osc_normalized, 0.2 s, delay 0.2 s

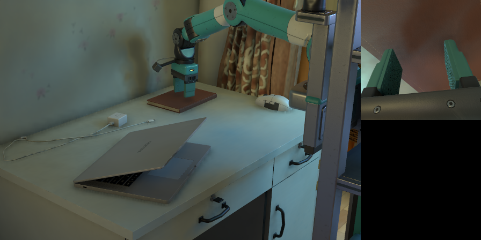R 836 -266 40, 0 0 -100, 94 -34 0, 56. Camera -383 1295 690, 58 -73 -36, -78 -62 1

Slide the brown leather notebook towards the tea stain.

[-0.001, 0.003, -0.037, 0.000, 0.000, 0.000, -0.19]
